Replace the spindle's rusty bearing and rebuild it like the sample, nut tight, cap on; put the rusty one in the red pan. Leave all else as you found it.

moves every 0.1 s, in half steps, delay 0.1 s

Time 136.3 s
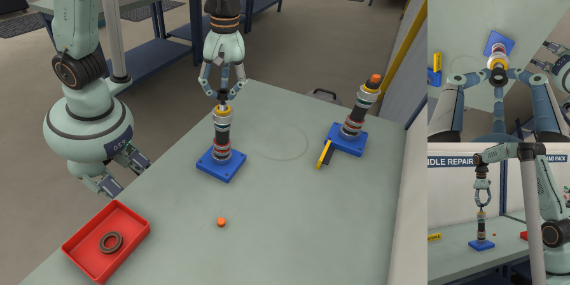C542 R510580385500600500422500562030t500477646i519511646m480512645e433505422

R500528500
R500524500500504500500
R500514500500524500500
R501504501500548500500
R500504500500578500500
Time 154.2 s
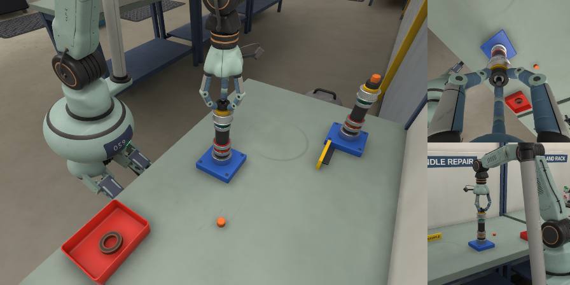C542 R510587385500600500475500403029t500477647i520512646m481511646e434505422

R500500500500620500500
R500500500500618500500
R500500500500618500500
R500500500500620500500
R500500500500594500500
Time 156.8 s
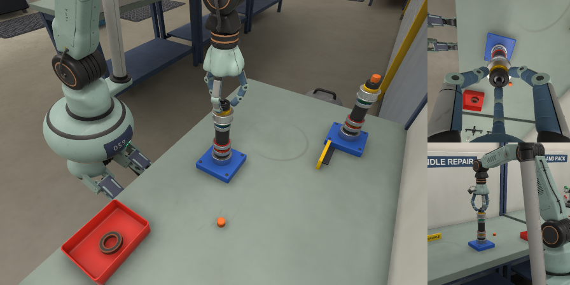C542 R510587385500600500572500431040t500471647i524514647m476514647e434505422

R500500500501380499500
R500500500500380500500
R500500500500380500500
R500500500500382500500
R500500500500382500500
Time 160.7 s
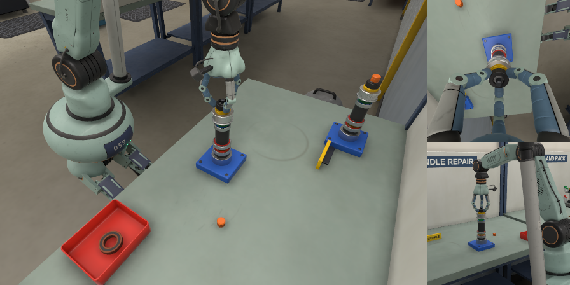C542 R510587385500600500480500598029t500477647i520511646m481512646e434505422

R499500501501620501500
R500500500501620501500
R500498500500618500500
R499498501500620500500
R500500500500620500500
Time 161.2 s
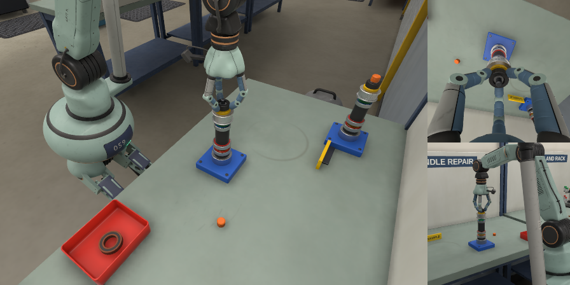C542 R510587385500600500573500569029t500477647i520511646m481512646e434505422

R500500500500620500500
R500498500500620500500
R500498500501618501500
R500500500501620501500
R500500500500620500500
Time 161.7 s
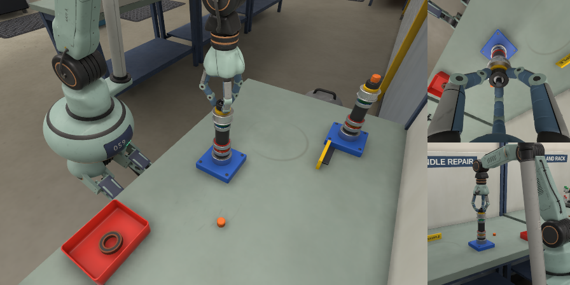C542 R510587385500600500589500454029t500477647i520511646m481512646e434505422

R500498500500620500500
R500498500500620500500
R500500500500620500500
R500498500500620500500
R500498500499620501500
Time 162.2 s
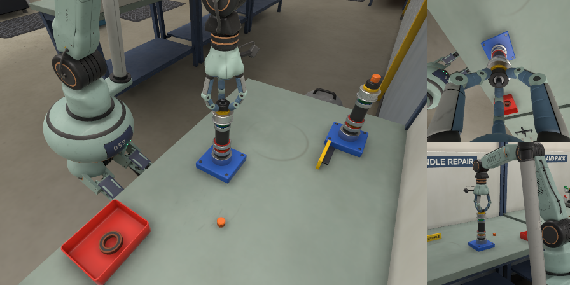C542 R510587385500600500497500400029t500477647i520511646m481512646e434505422

R500500500499620501500
R500500500500618500500
R500498500500620500500
R500498500500620500500
R500500500500620500500i486493494m512490494
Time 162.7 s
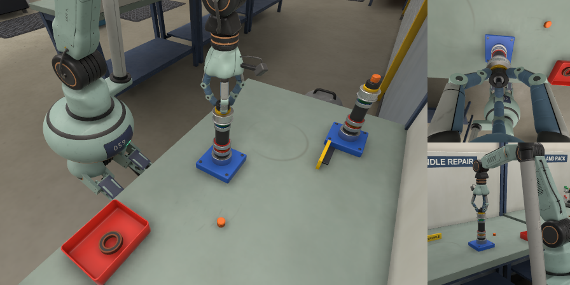C542 R510587385500600500409500459029t500477647i520511646m481512646e434505422

R500500500500594500500
R500498500500546500500
hold
hold
hold
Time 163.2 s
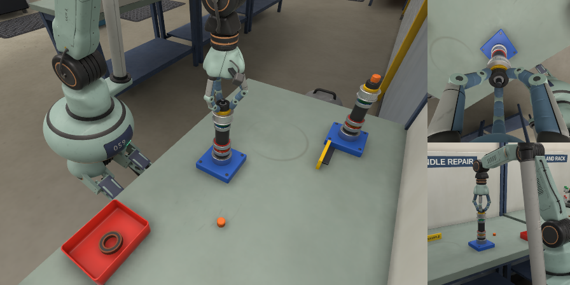C542 R510587385500600500403500522029t500477647i520512646m480512646e434505422

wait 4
R499498501500492500500t500506498i493496497m506495497
R499496501500480500500t500499500i499500500m501500500
R500498500500450500500t500498500i502501500m498501500
R500498500500418500500t500496500i504502500m497503500
R500498500500398500500i504501500m497503500
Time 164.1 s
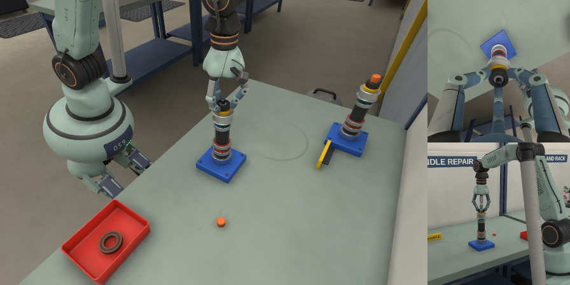C542 R510587385500600500400500503033t500475647i521513647m479512647e434505422

R500500500500392500500
R500502500500388500500t500498500
R499500501500386500500
R500500500500388500500
R500500500500390500500
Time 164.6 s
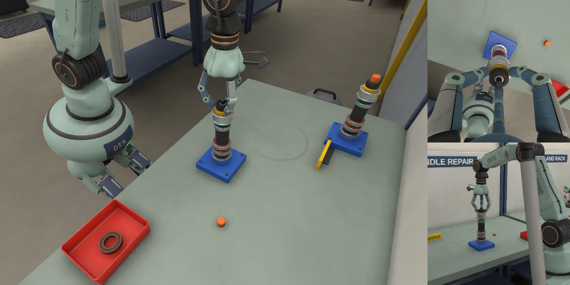C542 R510587385500600500444500417040t500472647i524514647m476514647e434505422

R500500500500388500500
R500500500500388500500
R500500500500388500500
R500500500501388499500
R500500500501388499500
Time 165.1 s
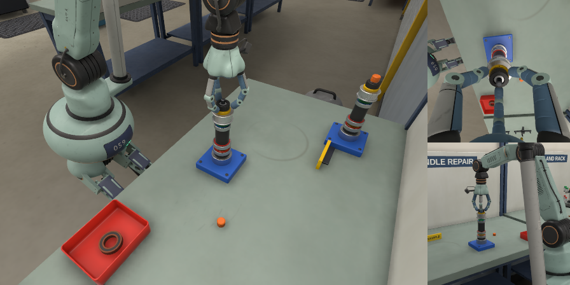C542 R510587385500600500545500411040t500471647i524514647m476514647e434505422

R500500500500388500500
R500500500500388500500
R500500500500388500500
R500500500500388500500
R500500500500388500500
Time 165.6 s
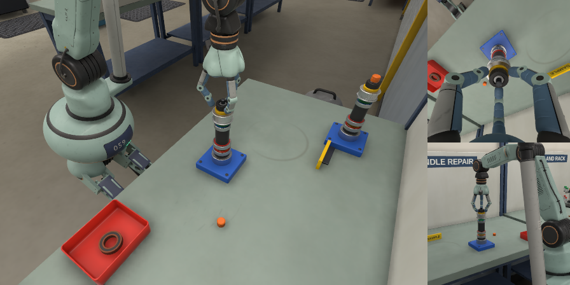C542 R510587385500600500600500495040t500471647i524514647m476514647e434505422

R500500500500388500500
R500500500500396500500
R500500500500434500500
hold
hold
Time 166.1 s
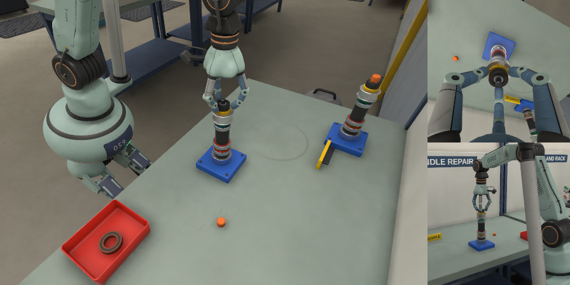C542 R510587385500600500565500576040t500471647i524514647m476514647e434505422

hold
R500500500500500500500
Rt500506500i495497500m504497500
hold
Rt500506500m504497500
Rt500502500i495497500m505497500
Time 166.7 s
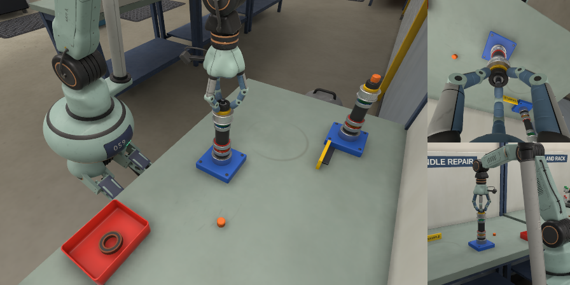C542 R510587385500600500564500577033t500476647i521512647m478513647e434505422

Rt500506497i494496497m506496497
Rt500511495i488493494m512493494
Rt500515493i483490490m517490490
R500500500i484491491m517491491
R500500500500504500500m516491492
R500500500500524500500
R500500500500548500500i484491492
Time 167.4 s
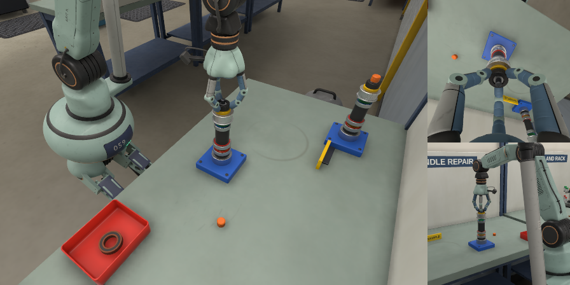C542 R510587385500600500565500576029t500477646i519511646m480512646e434505422

R500500500500580500500
R500500500500606500500
R500500500500616500500
R500500500500618500500
R500500500500618500500
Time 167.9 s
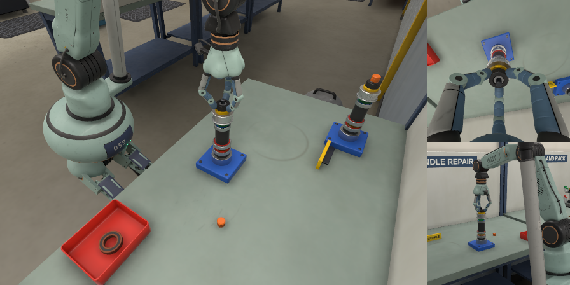C542 R510587385500600500600500508029t500478646i520511646m481512646e434505422

R500500500500620500500m515489492
R500500500500620500500
R500500500500618500500
R500500500501620501500
R500498500501620501500i482494492m513488492
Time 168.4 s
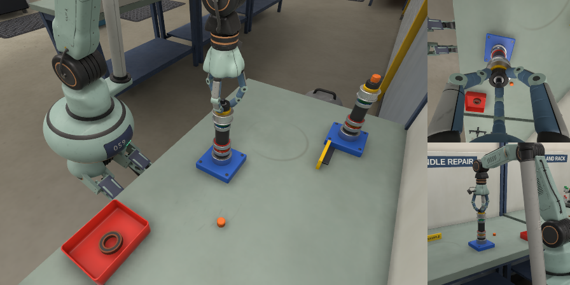C542 R510587385500600500551500414029t500477646i520510646m481513646e434505422

R500500500500490500500i480496492m511485493
Ri479501492m509480492
hold
Rt500513495i484497493m514484491
hold
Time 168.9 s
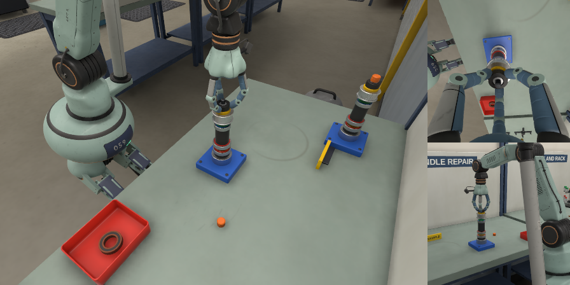C542 R511587385500600500535500406029t500478646i518510646m479514647e434506422

Rt500511496i488496495m514488493
R494502497t500505498i494499498m505494498
R494506497t500499500i500501500m499500500
R496506499499486501500t500497500i502502500m497501500
R496504499499472501500t500496500i503503500m496502500
R499502499500476500500
Rm499501500
hold
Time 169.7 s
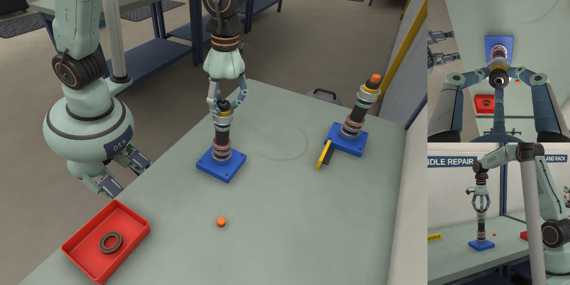C542 R510588385500600500547500412038t500473647i522512646m476515647e434506422

hold
Ri502501500m500499500
Rt500499500
R500502500
Ri501501500
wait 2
Rt500505500i496498500m504497500
R500498500
